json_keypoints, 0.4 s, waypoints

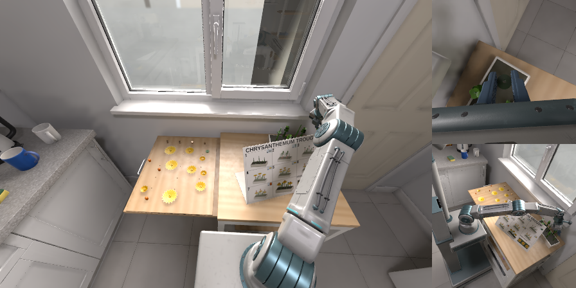R 733 -417 190, 24 -42 -88, -86 -51 0, 22. Base. Head 3 46. Camera 4 154 768, 70 3 -72, 5 -100 0
{"arm": {"points": [703.7, -366.8, 294.9, 751.2, -406.2, 189.9, 714.9, -427.5, 189.9]}, "base": [0.0, 0.0, 0.000], "head": [0.049, 0.798]}

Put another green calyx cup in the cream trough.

{"arm": {"points": [706.1, -369.7, 286.4, 744.0, -414.8, 181.4, 726.8, -424.9, 181.4]}}
